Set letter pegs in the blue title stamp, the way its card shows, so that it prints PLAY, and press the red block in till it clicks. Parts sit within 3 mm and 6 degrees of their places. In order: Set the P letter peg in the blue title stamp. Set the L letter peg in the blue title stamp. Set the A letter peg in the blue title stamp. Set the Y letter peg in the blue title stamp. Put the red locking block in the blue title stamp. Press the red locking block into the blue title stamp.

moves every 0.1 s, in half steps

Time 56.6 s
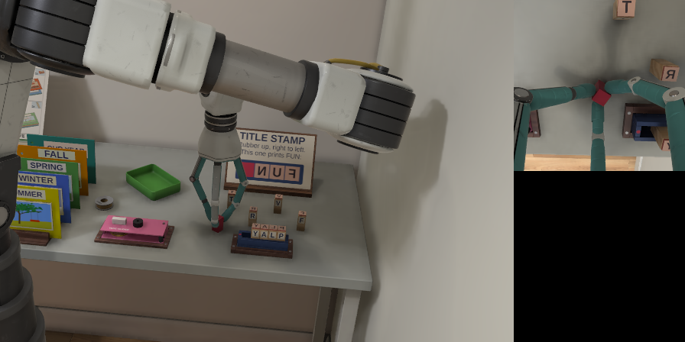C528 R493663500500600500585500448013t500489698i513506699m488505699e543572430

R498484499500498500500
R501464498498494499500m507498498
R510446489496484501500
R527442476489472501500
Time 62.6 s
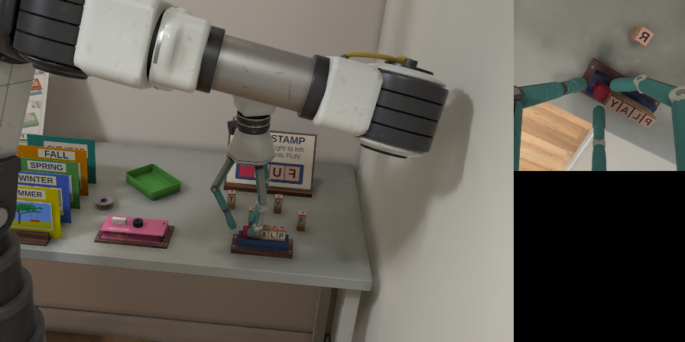C528 R507658487500600500600500494031t500477701i519510699m481510699e547563410

R489518501t500502499
Rt500501499
hold
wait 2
Rt500505500i496498500m504498500
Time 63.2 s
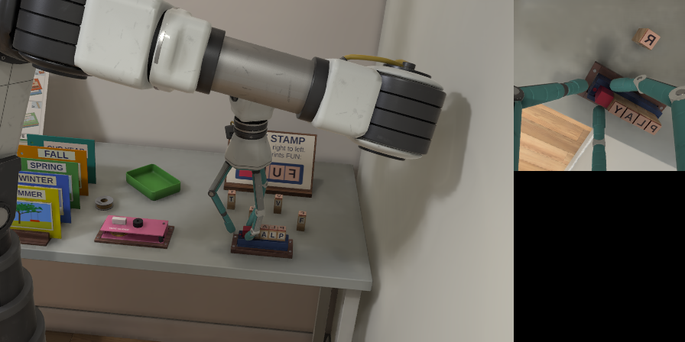C528 R507660487500600500600500494030t500478699i519510699m481510699e546564411

hold
Rt500505500i496498500m504498500
Rt500505500i496498500m504498500
Rt500503499i496498499m504498499
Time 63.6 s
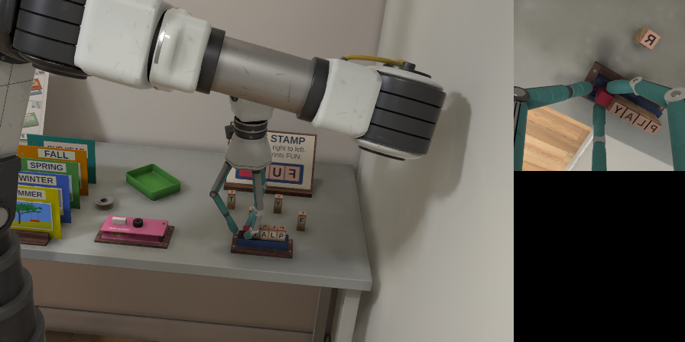C528 R507660487500600500600500494019t500485699i514508699m486508700e546564411

Rt500504499i493496498m507496498
Rt500503499
Rt500504499i493497498m508497498
hold
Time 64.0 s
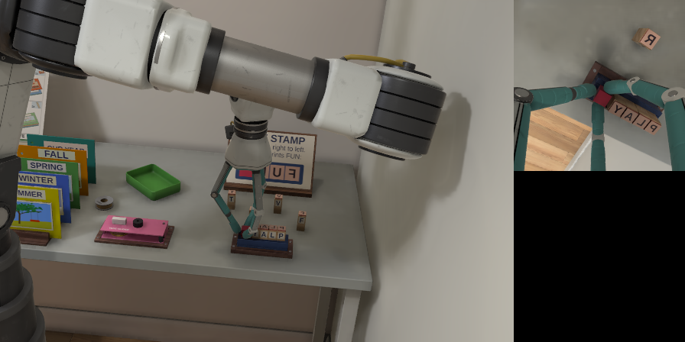C528 R507660487500600500600500494013t500490698i513505699m487505699e546564411

Ri493498498
R498494499
R498488499
R498484499
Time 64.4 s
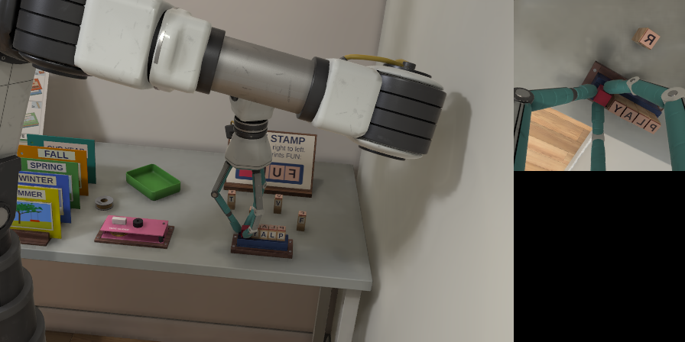C528 R507659487500600500600500494012t500490698i513505699m487505699e546564411

hold
hold
hold
hold
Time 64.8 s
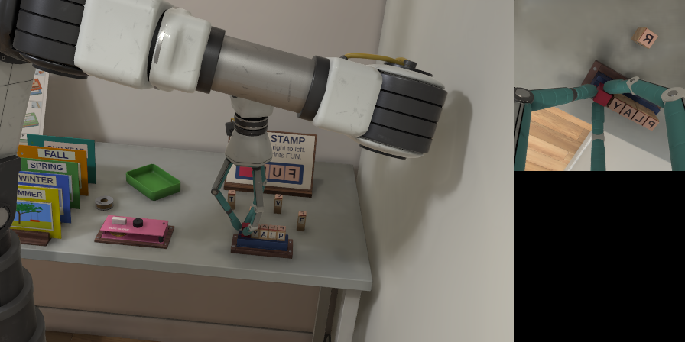C528 R507658487500600500600500494012t500490698i513505699m487505699e546563411

R497484501
R496470501
R491456508499500502500
R482452515497498508500
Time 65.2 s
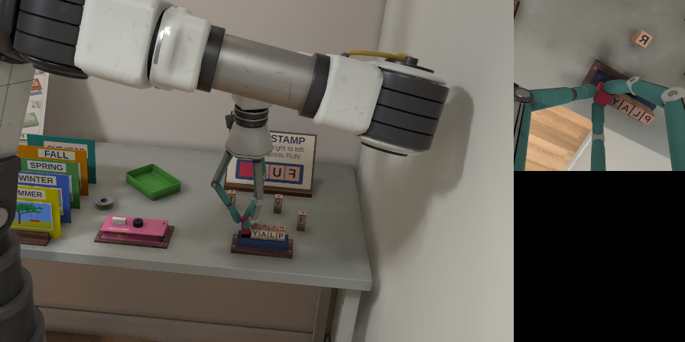C528 R507654487500600500600500494012t500490698i513505699m487505699e547562410

R468464531496494518500
R455480546494492530500
R450498555493488544500
R446508558492486554500e493530546
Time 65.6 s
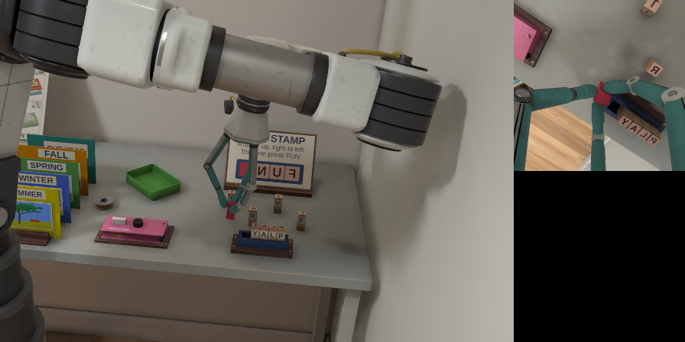C528 R498651494482598496598518499012t500490698i513505699m487505699e547564416

R448514560494486561500
R450518561495486564500
R448522560497486564500
R448526560499486565500i493499498
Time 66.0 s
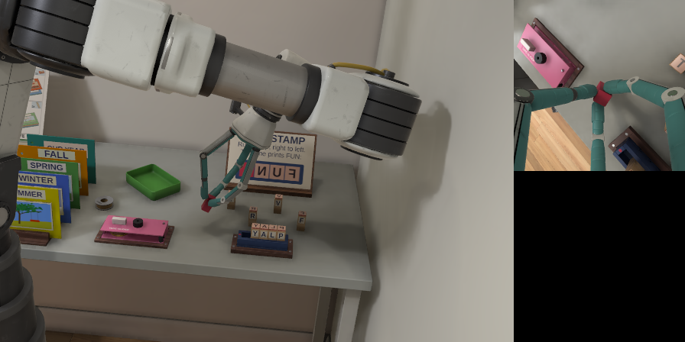C528 R488653504449585489585552506012t500490698i513505699m487505699e544571425

R448530558500488563500
R450538555500490561500m507498498
R457546545502492551500
R468550531502494539500
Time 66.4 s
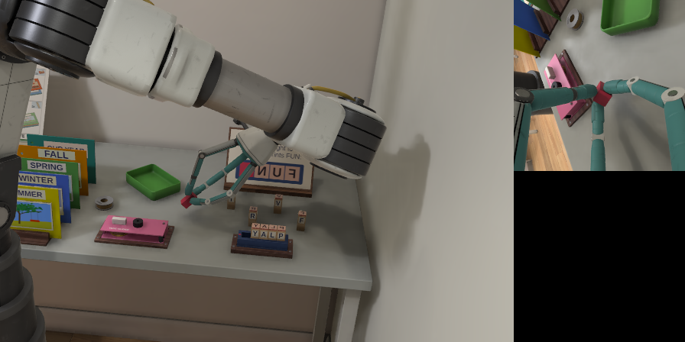C528 R479658512424563485563577510012t500490698i513505699m487505699e537585436

R483546518500496523500
R496534507
R501520503
hold
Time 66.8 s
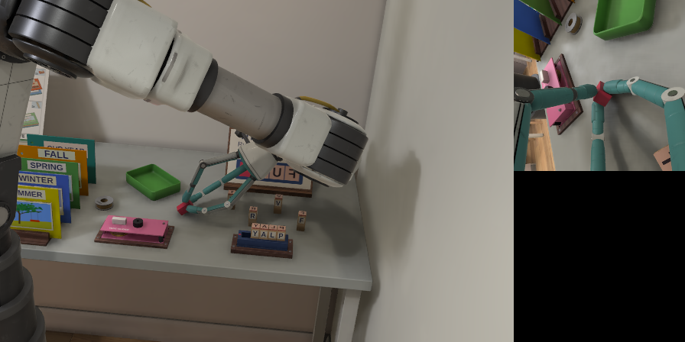C528 R478663514420557484556582511012t500490698i513505699m487505699e533591441

R498502499
hold
hold
Ri495499499m505499499
Ri498500500m502500500
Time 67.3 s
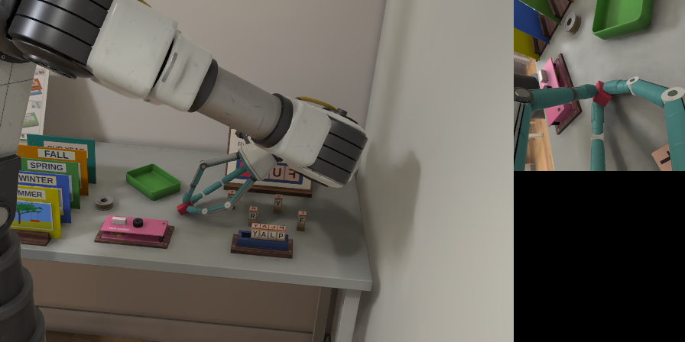C528 R478664514420558484556582511012t500490698i513505699m487505699e532591441

Rt500499500i501500500m500501500
Rt500498500i501501500m499501500
Rt500497500i502501500m498501500
Rt500497500i502502500m498501500
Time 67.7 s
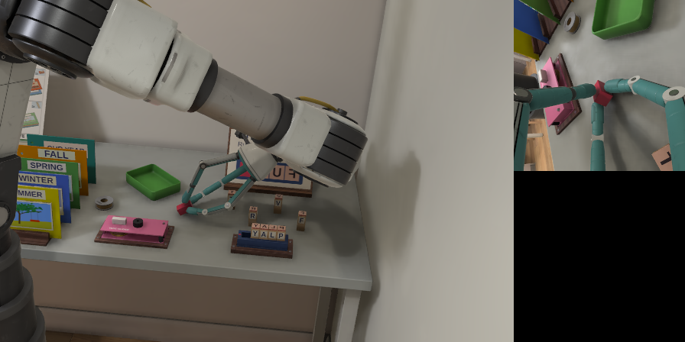C528 R478664514420558484557582511015t500489698i514505699m486506700e532591441

Rt500494501i504503500m496503500
Rt500493501i503504500m496504500
Rt500494501
Rt500496501i501502500m499502500
